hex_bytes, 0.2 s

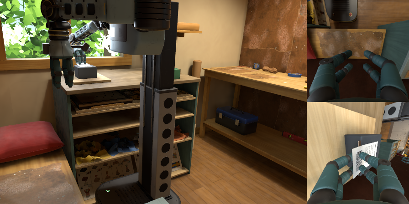R -483 230 1590, 37 72 -59, 39 -70 -60, 5, tips 19 -10 131, 19 11 131, -19 10 132, -19 -9 131. L -288 169 732, 0 100 0, 51 0 -86, 25, tips 19 21 131, 19 -20 131, -19 -20 131, -19 21 131. Base. Camera 1180, 1 29 96, 100 -4 0

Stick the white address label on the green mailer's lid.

8027F47EB800800800FFF80082C8008007D88018008367F68007DC7F6800800800800800800C5A800800800800800800800800800800800800800800800
